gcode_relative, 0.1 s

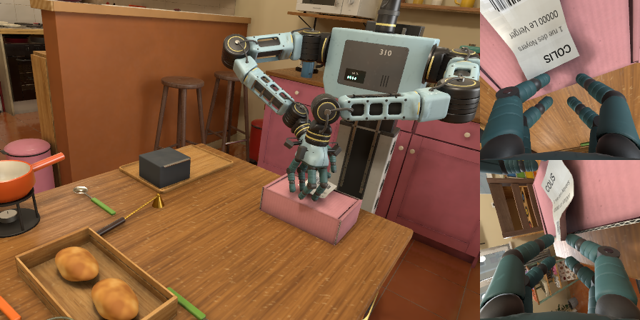R 365 -1 107, 41 74 -53, -26 -46 -85, 14, tips 19 -15 131, 19 16 131, -19 15 131, -19 -14 131. L 522 -5 106, 9 -4 -100, 47 88 0, 34, tips 19 29 134, 19 -21 132, -19 -18 131, -19 19 131. Base. Camera 1305 265 521, -79 -47 -39, -55 83 10

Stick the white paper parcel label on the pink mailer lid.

T1 G91 G1 X5.1 Y0.3 Z0.0 A0.0 B0.0 C0.0 S13.5
T2 G91 G1 X-5.3 Y2.1 Z3.4 A0.6 B1.2 C0.0 S24.0
T2 M100 (thumb) 0.0 -5.8 -1.0
